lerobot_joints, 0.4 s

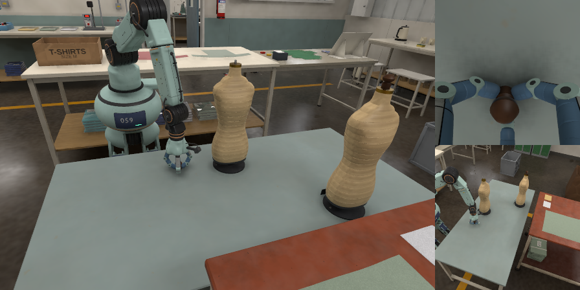R joints -21 49 109 -11 15 100, 399 166 2, 0 0 -100, 35 -94 0, 16, tips 0 -19 132, 12 7 132, -14 8 132. Torso joints 275. Base. Camera 1302 21 635, -82 29 -49, 31 95 3
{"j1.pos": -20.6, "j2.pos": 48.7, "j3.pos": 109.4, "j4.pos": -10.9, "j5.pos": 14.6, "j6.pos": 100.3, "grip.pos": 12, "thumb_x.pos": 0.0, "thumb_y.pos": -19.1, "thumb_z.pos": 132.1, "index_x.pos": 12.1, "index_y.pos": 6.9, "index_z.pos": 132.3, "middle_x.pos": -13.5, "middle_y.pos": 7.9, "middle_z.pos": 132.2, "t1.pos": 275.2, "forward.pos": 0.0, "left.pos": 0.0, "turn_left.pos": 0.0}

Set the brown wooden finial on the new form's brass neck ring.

{"j1.pos": -20.7, "j2.pos": 47.1, "j3.pos": 110.1, "j4.pos": -10.4, "j5.pos": 15.4, "j6.pos": 99.8, "grip.pos": 1, "thumb_x.pos": 0.0, "thumb_y.pos": -16.1, "thumb_z.pos": 130.6, "index_x.pos": 8.4, "index_y.pos": 4.1, "index_z.pos": 129.9, "middle_x.pos": -9.9, "middle_y.pos": 6.1, "middle_z.pos": 129.7, "t1.pos": 275.3, "forward.pos": 0.0, "left.pos": 0.0, "turn_left.pos": 0.0}
